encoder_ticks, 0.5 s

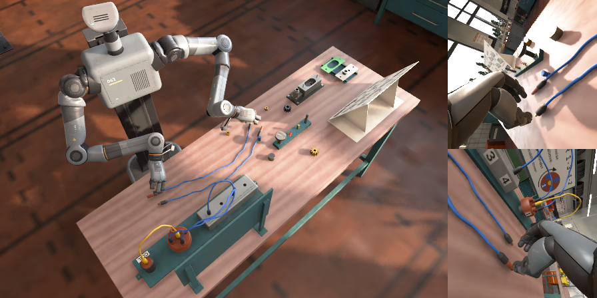R joints 33 30 -71 110 -9 -106 69, 493 -86 925, 9 -47 -88, 99 -7 14, 32, tips 17 23 124, 26 71 125, 6 71 125, -13 40 66. L joints -13 72 -26 124 8 -99 87, 375 488 925, -28 38 -88, -61 -78 -14, 32, tips 17 -22 124, 26 -71 125, 6 -71 125, -13 -41 66. Torso joints 735. Base. Camera 1266 -106 2282, -50 24 -83, 47 88 -3
2429,2391,1242,3298,1944,839,2829,32,17,23,124,26,71,125,6,71,125,-13,40,66,1904,2870,1758,3458,2140,925,3043,32,17,-22,124,26,-71,125,6,-71,125,-13,-41,66,735,0,0,2048

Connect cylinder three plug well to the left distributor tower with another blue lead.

2417,2386,1226,3271,1931,863,2847,43,17,18,124,27,77,125,6,77,125,-13,41,66,1924,2846,1722,3426,2119,933,3045,42,17,-17,124,26,-76,125,6,-76,125,-13,-41,66,735,0,0,2048
